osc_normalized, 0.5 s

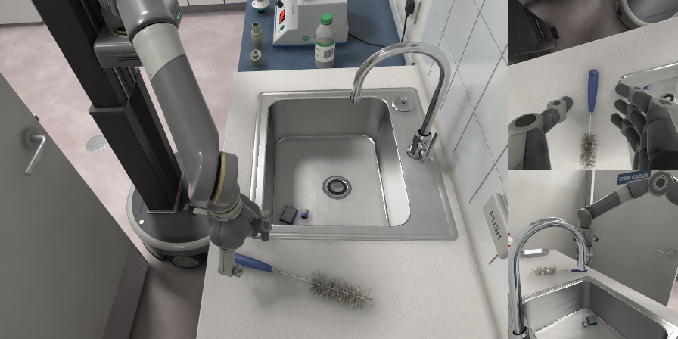R 417 -633 80, 8 0 -100, 30 95 2, 74, tips 0 -49 176, 30 46 178, 0 49 178, -30 45 178. Camera 536 -997 864, -11 60 -80, 99 6 -10

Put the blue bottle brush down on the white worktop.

[-0.097, 0.161, 0.406, 0.000, 0.000, 0.000, -1.00, 0.000, -0.187, -0.001, 0.000, 0.203, 0.001, 0.000, 0.187, 0.001, 0.000, 0.197, 0.004]
